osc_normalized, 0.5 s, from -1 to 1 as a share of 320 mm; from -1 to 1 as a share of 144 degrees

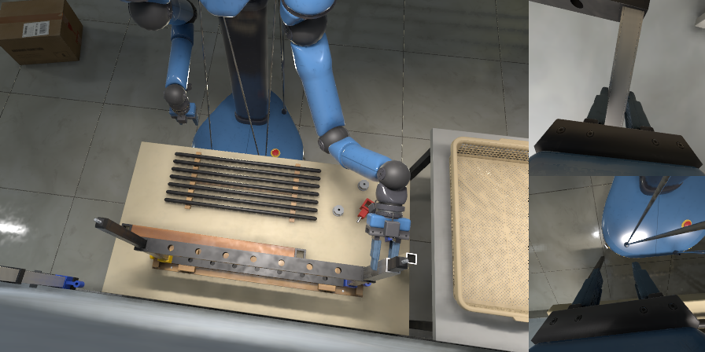R 140 -210 632, -7 0 -100, -8 100 1, 54. L 680 476 1057, 94 0 -34, 0 100 -1, 31. Base. Camera 820 217 2010, -33 -6 -94, -13 99 -2

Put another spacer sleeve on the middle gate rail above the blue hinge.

[0.000, 0.000, 0.000, 0.000, 0.000, 0.000, -0.15, 0.000, 0.000, 0.000, 0.000, 0.000, 0.000, 0.01, 0.000, 0.000, 0.000]
